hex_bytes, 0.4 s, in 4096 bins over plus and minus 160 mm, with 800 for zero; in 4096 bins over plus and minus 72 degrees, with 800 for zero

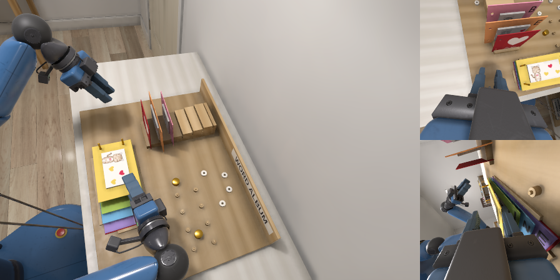R -116 622 262, -53 20 83, 7 98 -19, 50. L -223 568 521, 58 82 0, 0 0 -100, 24. Base. Camera 692, 12 82 56, 99 -14 0

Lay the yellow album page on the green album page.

7D67A762A7DA7F47FB76E800800800800800800BF3800800800
